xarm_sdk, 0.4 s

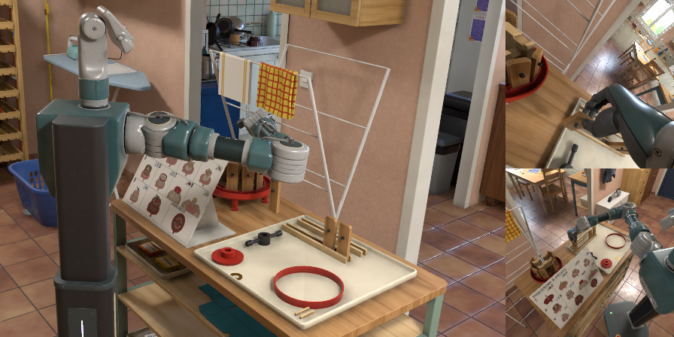R 383 -505 185, 0 0 -100, 63 -78 0, 5, tips 15 35 124, 23 55 125, 6 54 125, -10 42 56, -22 42 51. Base. Camera -1501 -371 903, 94 -3 -35, -1 -100 5
arm.set_servo_cartesian([383.4, -504.5, 185.0, -179.9, 0.1, 39.1])
arm.set_gripper_position(42)
arm.move_thumb(15.0, 35.0, 124.3)
arm.move_index(23.3, 55.0, 124.9)
arm.move_middle(6.0, 54.4, 125.3)
arm.move_ring(-9.9, 42.0, 56.1)
arm.move_little(-22.0, 42.1, 50.7)
base.move(0.0, 0.0, 0.0)

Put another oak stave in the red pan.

arm.set_servo_cartesian([453.2, -398.9, 199.1, -180.0, -0.4, 37.9])
arm.set_gripper_position(0)
arm.move_thumb(16.3, 53.9, 117.3)
arm.move_index(21.7, 47.4, 122.1)
arm.move_middle(5.6, 45.5, 120.9)
arm.move_ring(-10.0, 41.9, 56.4)
arm.move_little(-21.6, 42.2, 50.5)
